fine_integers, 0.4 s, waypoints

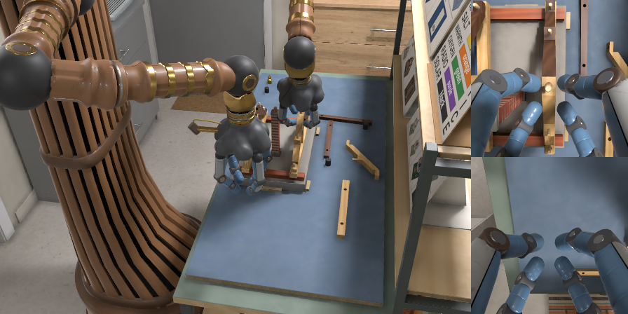R 524 -408 242, 0 0 -100, 70 71 0, 27, tips 0 -24 179, 23 0 179, 0 23 179, -23 0 178. L 604 -15 180, -2 40 -92, 70 66 27, 35, tips 0 28 178, 28 -1 179, 0 -27 178, -28 0 179. Base. Camera 759 -1334 1052, -21 76 -61, 97 22 -5
52352,-40819,24227,11922,29036,4,2700,0,-2358,17880,2306,34,17858,49,2302,17881,-2350,-34,17846,60366,-1507,18024,-11063,-26987,-5452,3549,0,2760,17848,2768,-55,17858,37,-2749,17836,-2787,46,17887,0,0,0

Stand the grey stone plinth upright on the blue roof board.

52295,-40834,24256,11921,29036,12,2744,0,-2340,17885,2341,34,17874,49,2341,17899,-2385,-34,17862,66525,-1983,20744,-9533,-28278,-4504,3661,0,2860,17848,2781,-42,17855,26,-2763,17833,-2768,44,17893,2,1,0
